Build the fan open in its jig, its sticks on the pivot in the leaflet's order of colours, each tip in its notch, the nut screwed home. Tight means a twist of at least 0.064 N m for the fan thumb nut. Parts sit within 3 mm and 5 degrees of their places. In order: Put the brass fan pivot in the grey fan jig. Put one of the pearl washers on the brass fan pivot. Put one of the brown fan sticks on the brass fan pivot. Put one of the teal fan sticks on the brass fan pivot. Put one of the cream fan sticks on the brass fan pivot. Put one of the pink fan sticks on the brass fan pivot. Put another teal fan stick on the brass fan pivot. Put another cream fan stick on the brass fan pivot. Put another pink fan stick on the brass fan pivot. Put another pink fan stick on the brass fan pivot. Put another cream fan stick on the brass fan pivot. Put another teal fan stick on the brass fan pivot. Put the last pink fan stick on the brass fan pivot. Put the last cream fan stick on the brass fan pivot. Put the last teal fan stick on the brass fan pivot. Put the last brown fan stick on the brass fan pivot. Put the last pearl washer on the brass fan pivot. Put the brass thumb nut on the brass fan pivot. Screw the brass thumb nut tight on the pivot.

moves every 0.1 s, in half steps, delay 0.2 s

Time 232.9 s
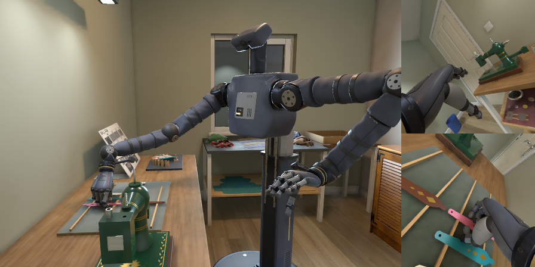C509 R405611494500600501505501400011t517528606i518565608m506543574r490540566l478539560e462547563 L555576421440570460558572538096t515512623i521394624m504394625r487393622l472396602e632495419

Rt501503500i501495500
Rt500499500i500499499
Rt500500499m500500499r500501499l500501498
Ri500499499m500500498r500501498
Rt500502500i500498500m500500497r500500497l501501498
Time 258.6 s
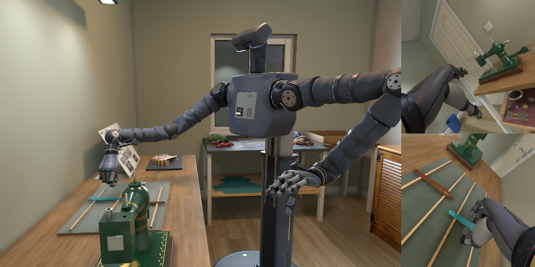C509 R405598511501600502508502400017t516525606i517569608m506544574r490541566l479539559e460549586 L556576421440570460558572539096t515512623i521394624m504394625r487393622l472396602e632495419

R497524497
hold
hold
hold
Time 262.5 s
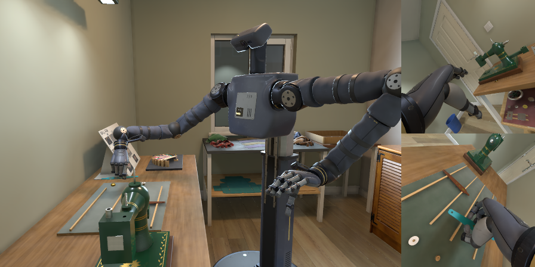C509 R413595534499600501524502403007t517530606i518561608m506544571r490540563l479539557e464550605 L555576421440570460558572538096t515512623i521394624m504394625r487393622l472396602e632495419

R533502605500478500500
R533502605502478499500
R535502604502478499500
R534502602499478498500
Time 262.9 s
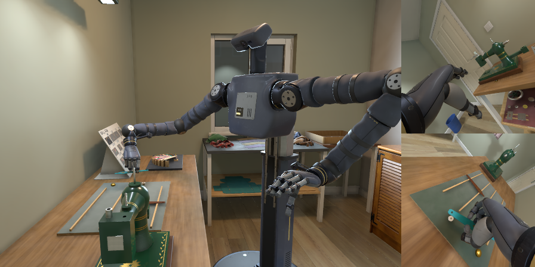C509 R420595556498600501540502408007t517530606i518561608m506544571r490540563l479539557e471546623 L555576421440570460558572538096t515512623i521394624m504394625r487393622l472396602e632495419

R534502602500478497500
R535502604502480499500
R533500605500480500500
R533500605500478500500
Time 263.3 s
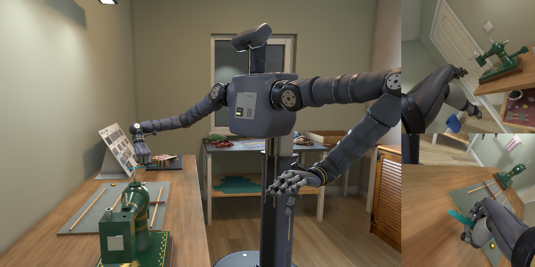C509 R428596579499600501554501416007t517530606i518561608m506544571r490540563l479539557e477538638 L555576421440570460558572538096t515512623i521394624m504394625r487393622l472396602e632495419

R534502602502478499500e520430543
R535502601502478499500e522442536
R534500602502478499500e533470530
R535502601502480499500e537488526
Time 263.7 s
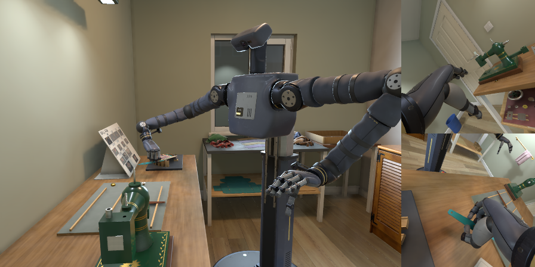C509 R435596601498600501567502426007t517530606i518561608m506544571r490540563l479539557e483525649 L556576421440570460558572538096t515512623i521394624m504394625r487393622l472396602e632495419

R532502594502482499500e532494520
R527502579502484499500e528498515
R519500554502488499500
R511502532502494499500
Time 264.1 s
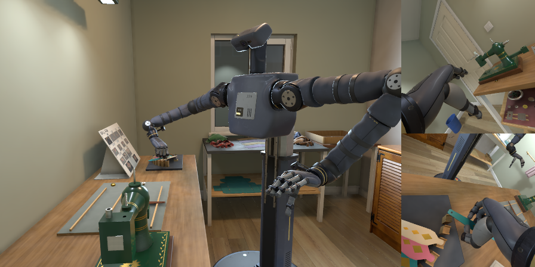C509 R442596622498600500578501437007t517530606i518561608m506544571r490540563l479539557e491520655 L556576421440570460558572538096t515512623i521394624m504394625r487393622l472396602e632495419

R506502516
hold
hold
hold
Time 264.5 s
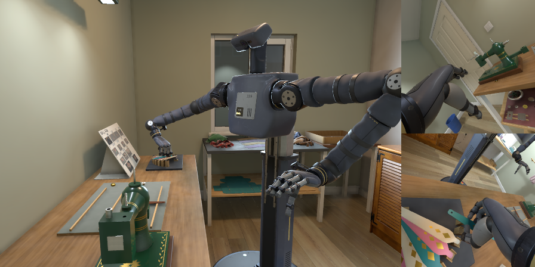C509 R445596631498600500581501442007t517530606i518561608m506544571r490540563l479539557e494521657 L556576421440570460558572539096t515512623i521394624m504394625r487393622l472396602e632495419

hold
Re509520498
Re515548493
Re518562487
Re516562482
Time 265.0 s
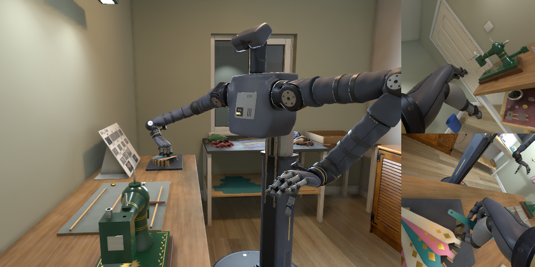C509 R445596631499600501581502442007t517530606i518561608m506544571r490540563l479539557e495522656 L555576421440570460558572539096t515512623i521394624m504394625r487393622l472396602e632495419

Re515562477
Re511562473
Re508556472
hold
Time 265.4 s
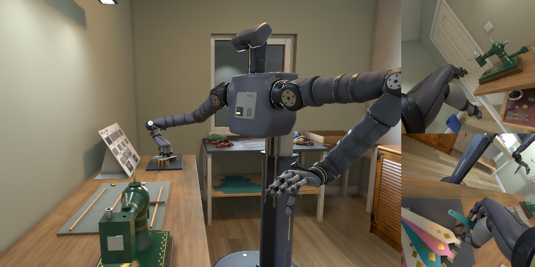C509 R445596631499600500581501441007t517530606i518561608m506544571r490540563l479539557e499536653 L555576421440570460558572538096t515512623i521394624m504394625r487393622l472396602e632495419

Re499512493
hold
hold
R503500510500496500500
